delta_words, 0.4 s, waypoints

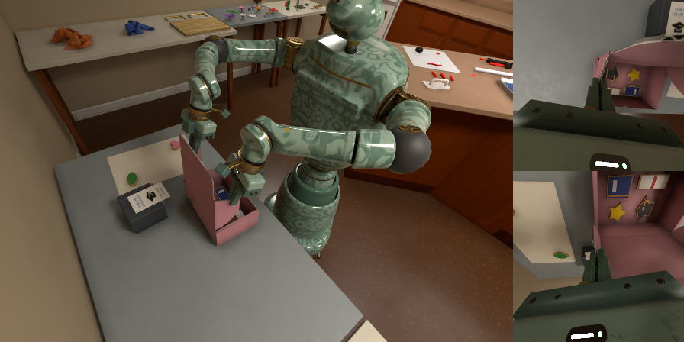R -160 548 579, -21 96 -21, 72 1 -69, 2. L -21 546 395, -28 95 -15, -47 0 88, 2. Base. Camera 755, 6 73 68, 100 -8 0

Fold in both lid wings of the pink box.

R right 20 down 10 away 4 tipnear 7 cw 14 tipleft 7 close 2 L right 9 down 10 away 18 tipnear 4 ccw 15 tipleft 8 close 2 B500500500
